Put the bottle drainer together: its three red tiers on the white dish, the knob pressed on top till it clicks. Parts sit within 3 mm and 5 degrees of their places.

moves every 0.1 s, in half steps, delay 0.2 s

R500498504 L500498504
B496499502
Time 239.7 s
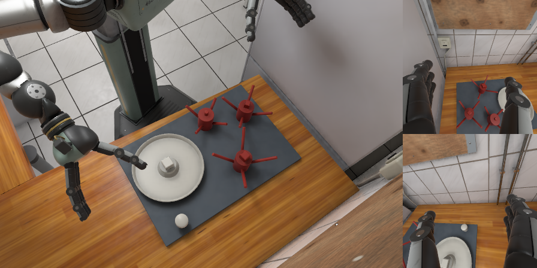C564 R462656294565541436426513434126t500425645i523574647m500574647r477574647e351638378 L555634387536543417408501460126t500576645i523426647m500426647r477426647e567585508

B486495509
B472489517
R490494507 L488494507 B460484524
B451481530
B447479533
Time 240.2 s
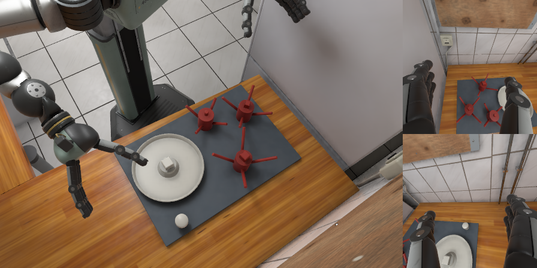C564 R461656298567541439429513431126t500425645i523574647m500574647r477574647e344638378 L549635395540543419410501456126t500576645i523426647m500426647r477426647e554585517

B447479533
B450480531
B457483527
B467487520
B480493513
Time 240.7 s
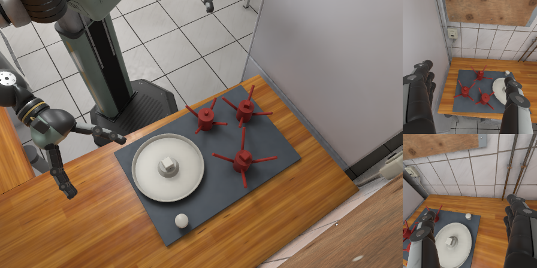C564 R451656307574541447437513423126t500425645i523574647m500574647r477574647e330638373 L528634413549543424416501446126t500576645i523426647m500426647r477426647e525585533

B493498505
hold
hold
hold
hold
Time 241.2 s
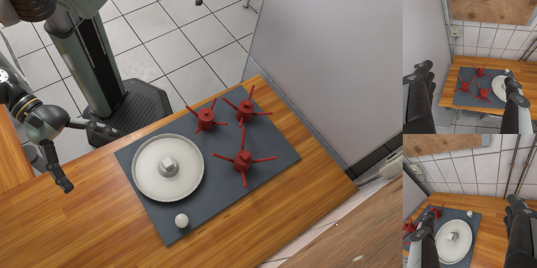C564 R450656310576541449440513421126t500425645i523574647m500574647r477574647e325638371 L524634418551543426417501444126t500576645i523426647m500426647r477426647e512585539

hold
hold
hold
hold
hold
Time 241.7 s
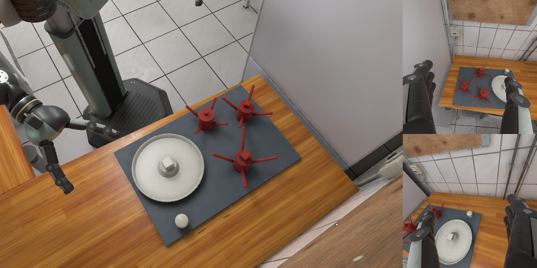C564 R449656310576541449440513421126t500425645i523574647m500574647r477574647e324638371 L523634418551543425417501444126t500576645i523426647m500426647r477426647e512585539

R519510509504502498500t500502500i500498500m500498500r500498500
R538522516510506498500t500505500i500495500m500495500r500495500
R556532519522514499500t500508500i500492500m500492500r500492500
R565536519534522498500t500510500i500490500m500490500r500490500
R565536519540526497500t500510500i500489500m500489500r500489500
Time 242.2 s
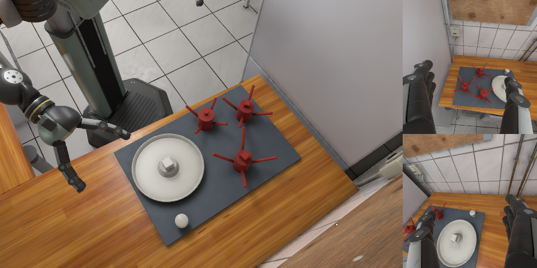C564 R455659311574543449437518424124t500428645i523570647m500570647r477570647e328638367 L523634418551543425417501444126t500576645i523426647m500426647r477426647e512585539

R560534517543528498500t500508500i500489500m500489500r500489500
R557534516545528498500t500507499i500489499m500489499r500489499
R555534515544528496500t500506499i500489499m500489499r500489499
R557532514542528497500t500506500i500489500m500489500r500489500
R559532515543530498500t500507499i500489500m500489500r500489500
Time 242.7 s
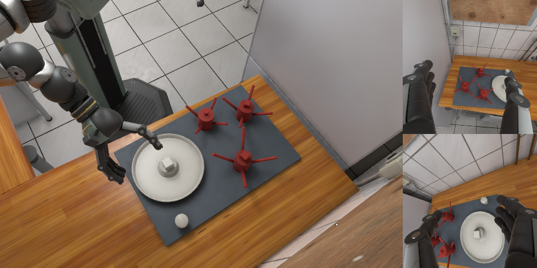C564 R473671315563562453423544455096t500440645i523554647m500554647r477554647e352638345 L524634418551543426417501444126t500576645i523426647m500426647r477426647e512585539

R559532515545528498500t500508499i500494500m500494500r500494500
R559532515544528496500t500510500i500495500m500495500r500495500
R558532514543528498500t500510500i500497500m500497500r500497500e580502484 Le503502501
R558532514543528498500t500501500i500498500m500498500r500498500e574490489 Le503502501
R559528515542528497500t500509500i500493500m500493500r500493500e565488493 Le503502501
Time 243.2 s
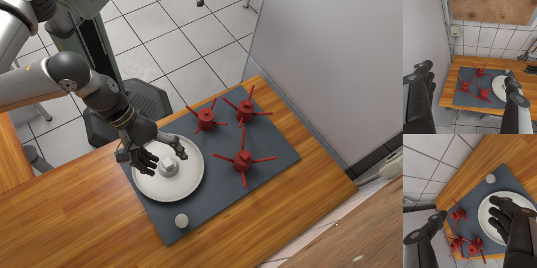C564 R489681319554578468417556499075t500450645i523543646m500543646r477543646e379644335 L524634418551543426417501444126t500576645i523426647m500426647r477426647e512585539

R559530515542528497500t500501500i500499500m500499500r500499500e560490497
R558528514542528497500t500504500
R559528515544528496500t500503500
R560530517544528496500
R558530518542526497500t500502500
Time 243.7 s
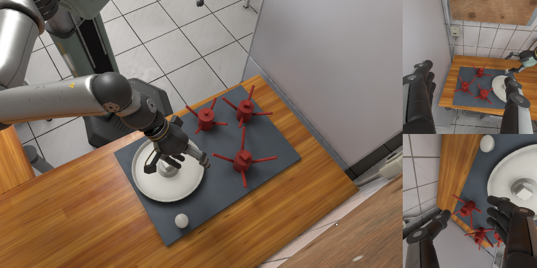C564 R508691323549587491426547547066t500456645i523540646m500540646r477540646e401642333 L523634418551543426417501444126t500576645i523426647m500426647r477426647e512585539

R558530518542526497500
R558528518541528495500
R557528521544528496500
R558528522542526497500
R560530526538526496500
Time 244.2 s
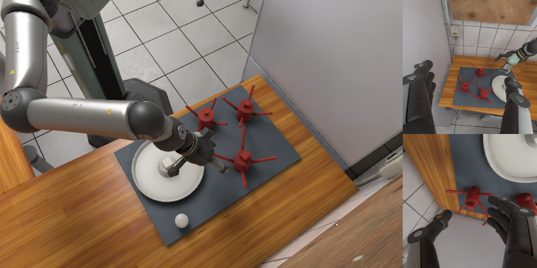C564 R523698328552585511442525577065t500458645i523540646m500540646r477540646e413646335 L523634418551543426417501444126t500576645i523426647m500426647r477426647e512585539

R559532529533522496500
R544528526521514497500
R531522521510506498500
R515512513504502498500
R503502507
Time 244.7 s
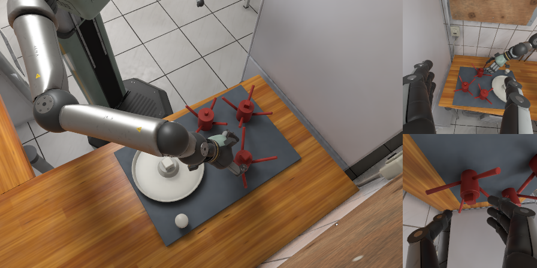C564 R538708334557578526458500591065t500458645i523540646m500540646r477540646e426654339 L524634418551543426417501444126t500576645i523426647m500426647r477426647e512585539

hold
hold
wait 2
R497496503
hold
hold
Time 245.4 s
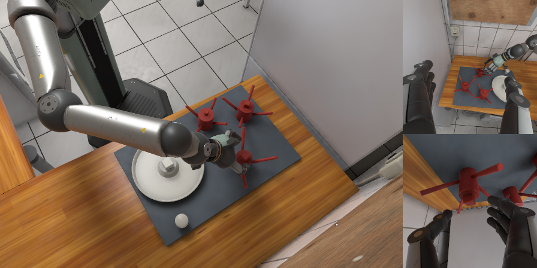C564 R539708335557578526458500591065t500458645i523540646m500540646r477540646e427655339 L523634418551543425417501444126t500576645i523426647m500426647r477426647e512585539

hold
R505512507
R510528509
R515540509
R517546508t500502500i500498500m500498500r500498500
R515544509t500505500i500495500m500495500r500495500
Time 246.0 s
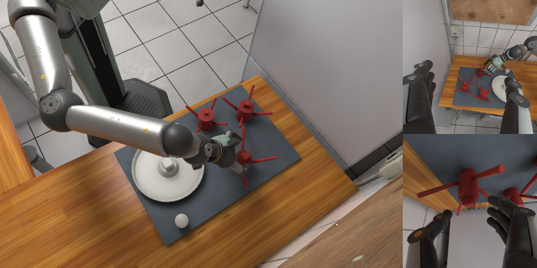C564 R540711336557578526458500591065t500458645i523540646m500540646r477540646e428656340 L523634418551543425417501444126t500576645i523426647m500426647r477426647e512585539

R510540509
R505528507t500505500i500495500m500495500r500495500
R501520506t500505500i500495500m500495500r500495500
R499510503t500505500i500495500m500495500r500495500
Rt500505500i500495500m500495500r500495500
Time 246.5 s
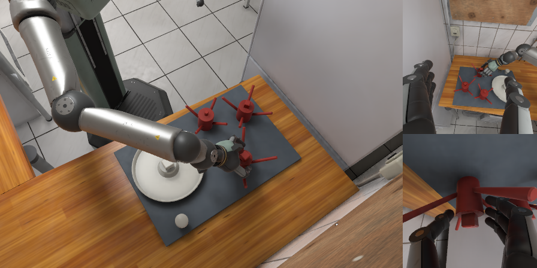C564 R544723337557578527458500591056t500462645i523536646m500536646r477536646e432661343 L523634418551543426417501444126t500576645i523426647m500426647r477426647e512585539

Rt500500499i500495500m500500501r500495500
Rt500499500i500495500r500495500
Ri500495500r500495500
Ri500495500m500500499r500501500
Ri500495500r500501500
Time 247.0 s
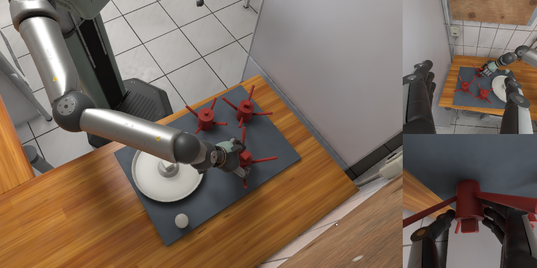C564 R544724337557578526458500591052t500464645i523529647m500533647r477530647e432661343 L523634418551543425417501444126t500576645i523426647m500426647r477426647e512585539

Ri500495500
Rt500503500i500499500m500498500r500498500
Rt500510498i500497499m500495499r500495499
R499494503t500516497i500495498m500492499r500492498
R496478502t500516496i500493498m500492499r500492498
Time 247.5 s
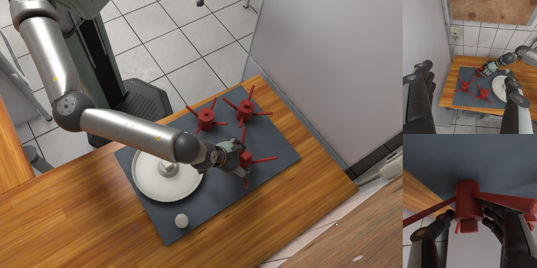C564 R544724337557578526458500591053t500463645i523524647m500533646r477530647e432661343 L523634418551543425417501444126t500576645i523426647m500426647r477426647e512585539

R490456502t500516497i500491498m500491499r500491498
R468440501
R442434502500502500500
R423440499500506500500r500491498
R412454499500508500500
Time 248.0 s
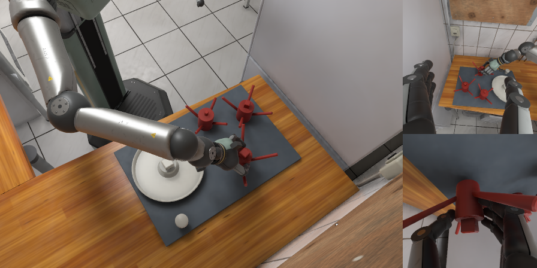C564 R541717337557578526458500591048t500466645i523524647m500531647r477528646e428659341 L524634418551543425417501444126t500576645i523426647m500426647r477426647e512585539

R406466500500510500500
R406472500501510502500e406480485
R406478500501510502500e405478492
R403482499500510500500
R403486499500510500500
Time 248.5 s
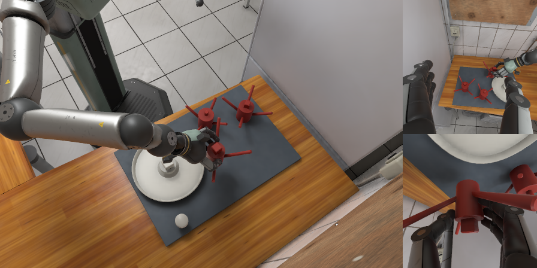C564 R517705336559578521466500594048t500465645i523524647m500531647r477528646e402655334 L523634418551543425417501444126t500576645i523426647m500426647r477426647e512585539

R405488498500508500500
R410496500501506502500
R421506500501506502500
R447514499
R470518502
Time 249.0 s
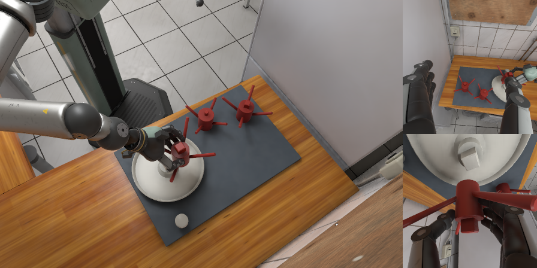C564 R491703335560578515475500597048t500465645i523524647m500531647r477528646e374648336 L523634418551543425417501444126t500576645i523426647m500426647r477426647e512585539

R488514503
R495504502
hold
hold
hold
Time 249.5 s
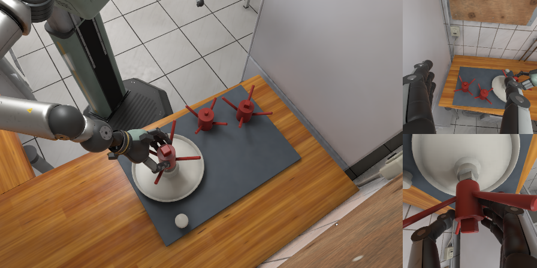C564 R483706334560579515476500597048t500465645i523524647m500531647r477528646e366645339 L524634418551543426417501444126t500576645i523426647m500426647r477426647e512585539

R499502503500498500500
R497506503
R497508503
R497508503
R499508503
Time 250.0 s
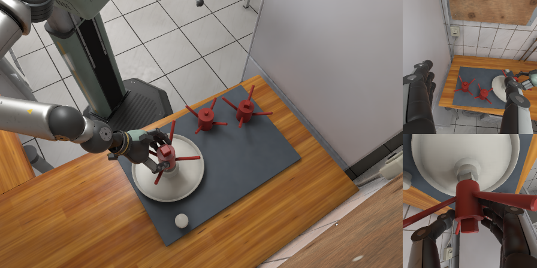C564 R483708334560579516476499597048t500465645i523524647m500531647r477528646e366645338 L523634418551543426417501444126t500576645i523426647m500426647r477426647e512585539

R499508503
R499508503
R499508503
R499508503
R499508503
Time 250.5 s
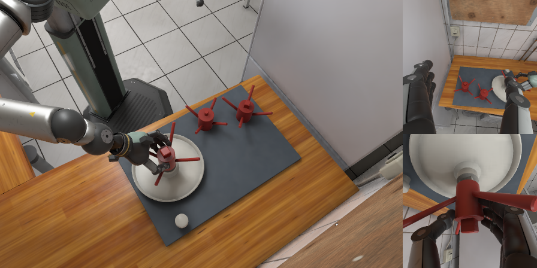C564 R483710334560579516476499597048t500465645i523524647m500531647r477528646e366646338 L523634418551543425417501444126t500576645i523426647m500426647r477426647e512585539

R499508503
R499508503
R499508503
R499506503
R499502503
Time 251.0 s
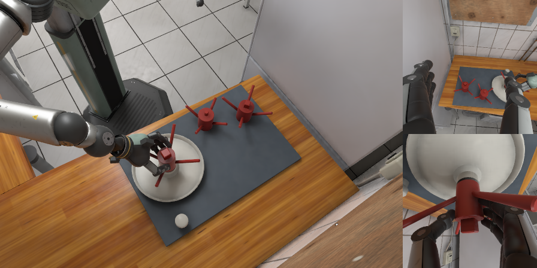C564 R483713334560579516476499597048t500465645i523524647m500531647r477528646e366646338 L523634418551543426417501444126t500576645i523426647m500426647r477426647e512585539

R497500503
hold
Ri500496498m500491498r500490498
R503502503t500511498i500497499m500493499r500493499
R503500503t500504500i500499500m500498500r500497500
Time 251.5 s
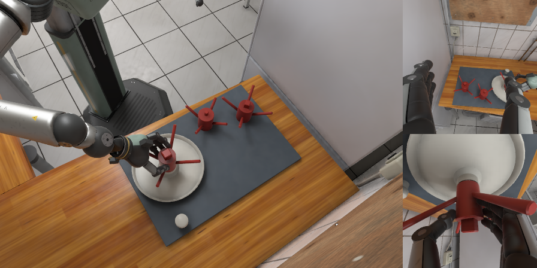C564 R482714334560578515476500597046t500466645i523521646m500530647r477528646e366646338 L523634418551543425417501444126t500576645i523426647m500426647r477426647e512585539

R502498504500498500500t500499500i500500501m500501500r500501500
Ri500501500
Rt500499500m500501500r500501500
Rt500499500i500502500m500501500r500501500
Rt500497500i500504500m500503500r500503500
Rt500493500i500511501m500507500r500508500
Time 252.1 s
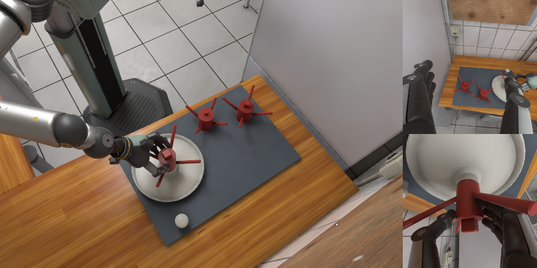C564 R483714334560578516475499597050t500464645i523522646m500532647r477530647e366646338 L523634418551543426417501444126t500576645i523426647m500426647r477426647e512585539

Rt500489500i500519500m500509500r500510500
Rt500492500i500517500m500506500
Rt500497500i500510500
Rt500501500
R497484503t500502500
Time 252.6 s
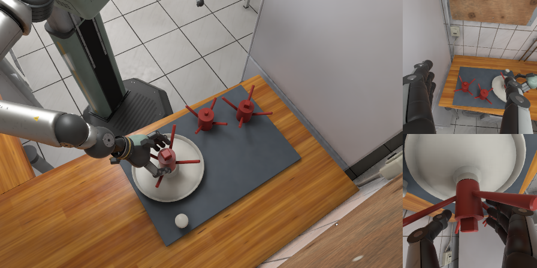C564 R483714334560578516475499597067t500456645i523539646m500540647r477539647e367646338 L523634418551543426417501444126t500576645i523426647m500426647r477426647e512585539

R497460503
R509440511
R532428527500502500500
R555434546500504500500
R573456557500506500500
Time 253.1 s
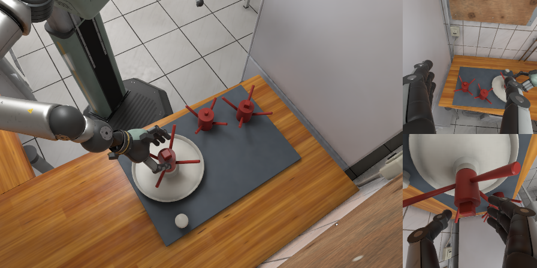C564 R484705336560578516475499597065t500457645i523541647m500540647r477540647e366645338 L523634418551543426417501444126t500576645i523426647m500426647r477426647e512585539

R583476564500508500500
R585488569500510500500e596522486
R582496571499510498500
R580500572499510498500
R579506574500510500500
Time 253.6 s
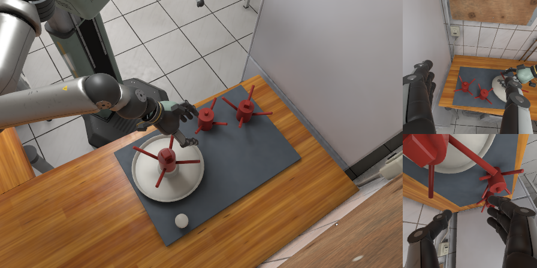C564 R508697354561578511483499599065t500457645i523541647m500540647r477540647e392652334 L524634418551543426417501444126t500576645i523426647m500426647r477426647e512585539

R581508574499508498500
R581512574499508498500
R580516572499510498500
R575520570497510499500
R569524566500508500500
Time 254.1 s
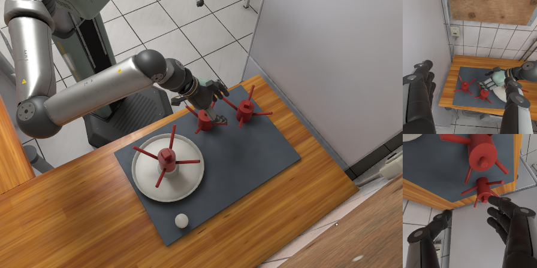C564 R528699371562578506491499600065t500457645i523541647m500540647r477540647e415657336 L523634418551543426417501444126t500576645i523426647m500426647r477426647e512585539

R556526552500506500500
R536528532
R517524519499502498500
hold
hold
